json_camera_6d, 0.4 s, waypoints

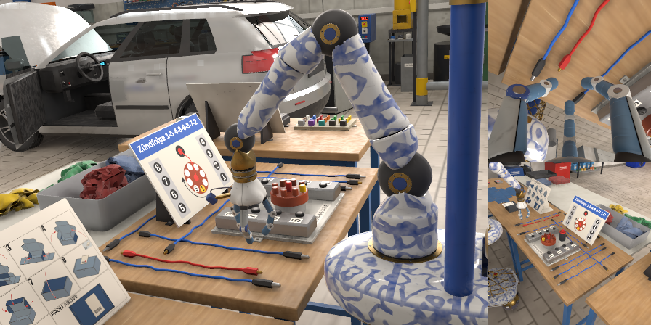R 23 177 1325, 13 93 35, 30 -37 88, 42, tips 0 -29 147, 25 14 147, -25 14 147. Base. Camera 1496, -9 -95 -30
{"arm": {"position": [0.023, 0.177, 1.325], "rotation": [-0.944, 0.011, 0.330, 0.302, -0.375, 0.876], "gripper": 0.042, "thumb": [0.000, -0.029, 0.147], "index": [0.025, 0.014, 0.147], "middle": [-0.025, 0.014, 0.147]}, "base": [0.000, 0.000, 0.000]}

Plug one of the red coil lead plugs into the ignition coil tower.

{"arm": {"position": [0.024, 0.244, 1.346], "rotation": [-0.901, -0.039, 0.433, 0.415, -0.377, 0.828], "gripper": 0.042, "thumb": [0.000, -0.029, 0.147], "index": [0.025, 0.014, 0.147], "middle": [-0.025, 0.014, 0.147]}, "base": [0.000, 0.000, 0.000]}
